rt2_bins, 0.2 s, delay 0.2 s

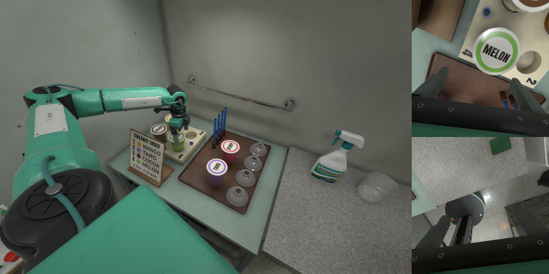R 489 -307 450, 0 0 -100, 0 -100 0, 110. L 497 527 166, 1 0 -100, 91 42 1, 107. Base. Head 40 42. Camera 118 55 692, 57 48 -67, 64 -77 0

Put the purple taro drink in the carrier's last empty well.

0 128 128 128 128 128 128 0 125 91 130 129 128 138 0 128 128 128 128 128
